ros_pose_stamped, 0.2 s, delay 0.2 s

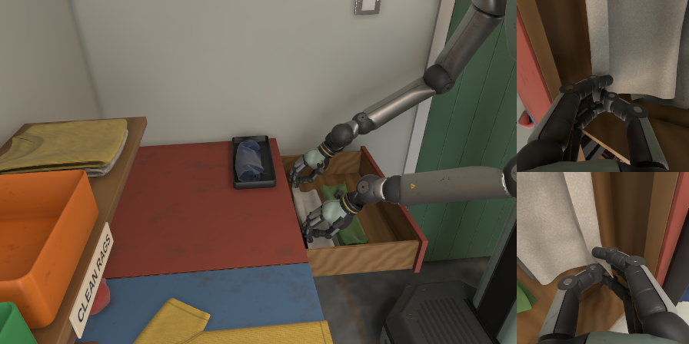R 597 -324 742, 63 -7 -77, 77 -8 63, 0, tips 0 0 142, 23 -6 142, 0 13 149, -23 -6 142. L 601 -42 744, 60 -19 -77, -74 23 -63, 0, tips 0 -2 141, 23 5 142, 0 -15 150, -23 5 142. Base. Camera 814 790 1511, -6 -84 -54, -100 9 -3
right_pose: {position: {x: 0.5970, y: -0.3237, z: 0.7425}, orientation: {x: 0.699, y: 0.632, z: 0.223, w: 0.251}}
right_gripper: {position: 0.0000}
right_thumb: {thumb_x: 0.0000, thumb_y: 0.0000, thumb_z: 0.1424}
right_index: {index_x: 0.0230, index_y: -0.0057, index_z: 0.1422}
right_middle: {middle_x: 0.0000, middle_y: 0.0126, middle_z: 0.1493}
right_ring: {ring_x: -0.0230, ring_y: -0.0057, ring_z: 0.1420}
left_pose: {position: {x: 0.6012, y: -0.0419, z: 0.7437}, orientation: {x: -0.557, y: 0.759, z: -0.273, w: 0.197}}
left_gripper: {position: 0.0000}
left_thumb: {thumb_x: 0.0000, thumb_y: -0.0022, thumb_z: 0.1407}
left_index: {index_x: 0.0230, index_y: 0.0046, index_z: 0.1422}
left_middle: {middle_x: 0.0000, middle_y: -0.0152, middle_z: 0.1501}
left_ring: {ring_x: -0.0230, ring_y: 0.0050, ring_z: 0.1424}
base: {forward: 0.0000, left: 0.0000, turn_left: 0.000}

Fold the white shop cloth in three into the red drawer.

right_pose: {position: {x: 0.5959, y: -0.3240, z: 0.7422}, orientation: {x: 0.699, y: 0.632, z: 0.222, w: 0.249}}
right_thumb: {thumb_x: 0.0000, thumb_y: 0.0124, thumb_z: 0.1349}
right_index: {index_x: 0.0230, index_y: -0.0060, index_z: 0.1420}
right_middle: {middle_x: 0.0000, middle_y: -0.0063, middle_z: 0.1417}
right_ring: {ring_x: -0.0230, ring_y: -0.0054, ring_z: 0.1427}
left_pose: {position: {x: 0.5996, y: -0.0425, z: 0.7432}, orientation: {x: -0.557, y: 0.759, z: -0.273, w: 0.197}}
left_thumb: {thumb_x: 0.0000, thumb_y: -0.0119, thumb_z: 0.1351}
left_index: {index_x: 0.0230, index_y: 0.0047, index_z: 0.1423}
left_middle: {middle_x: 0.0000, middle_y: 0.0046, middle_z: 0.1421}
left_ring: {ring_x: -0.0230, ring_y: 0.0051, ring_z: 0.1425}
base: {forward: 0.0001, left: 0.0001, turn_left: 0.000}
